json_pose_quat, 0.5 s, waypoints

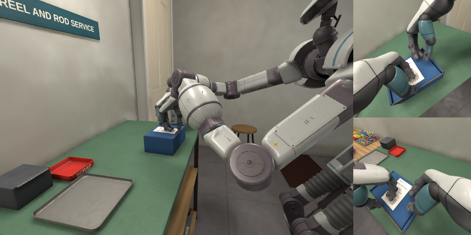R 786 -57 932, -41 41 -82, 90 34 -29, 19, tips 21 36 153, 30 80 155, 6 72 152. L 730 28 927, -23 -8 -97, -96 17 21, 22, tips 21 -36 153, 30 -78 154, 6 -79 153. Base. Camera 518 856 1211, 23 -94 -27, -97 -23 -1
{"right": {"position": [0.786, -0.057, 0.932], "rotation": [0.301, -0.575, -0.760, -0.039], "gripper": 0.019, "thumb": [0.021, 0.036, 0.153], "index": [0.030, 0.080, 0.155], "middle": [0.006, 0.072, 0.152]}, "left": {"position": [0.730, 0.028, 0.927], "rotation": [0.115, 0.643, -0.756, -0.043], "gripper": 0.022, "thumb": [0.021, -0.036, 0.153], "index": [0.030, -0.078, 0.154], "middle": [0.006, -0.079, 0.153]}, "base": [0.000, 0.000, 0.000]}

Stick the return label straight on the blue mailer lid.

{"right": {"position": [0.788, -0.060, 0.922], "rotation": [0.305, -0.576, -0.757, -0.032], "gripper": 0.032, "thumb": [0.022, 0.037, 0.153], "index": [0.030, 0.080, 0.154], "middle": [0.003, 0.098, 0.160]}, "left": {"position": [0.721, 0.030, 0.920], "rotation": [0.123, 0.643, -0.754, -0.050], "gripper": 0.024, "index": [0.030, -0.079, 0.154], "middle": [0.005, -0.082, 0.156]}}
